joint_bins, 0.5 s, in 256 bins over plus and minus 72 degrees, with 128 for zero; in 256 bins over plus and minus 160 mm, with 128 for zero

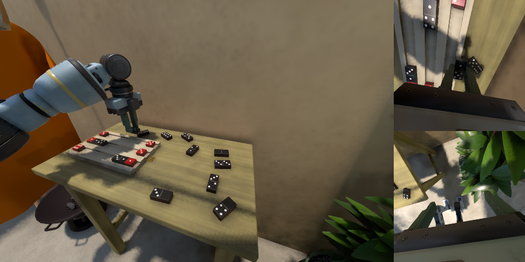R joints 161 43 -73 106 -61 115 -108, 484 -209 174, 0 0 -100, 0 -100 0, 110. L joints 144 56 -76 77 89 -111 -65, 627 431 60, 0 1 -100, 100 5 0, 23. Torso joints 77. Base. Camera 313 34 297, 80 33 -50, 38 -92 0

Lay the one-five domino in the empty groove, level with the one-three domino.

128 128 128 128 128 128 128 255 125 129 129 148 134 130 149 0 128 128 128 128
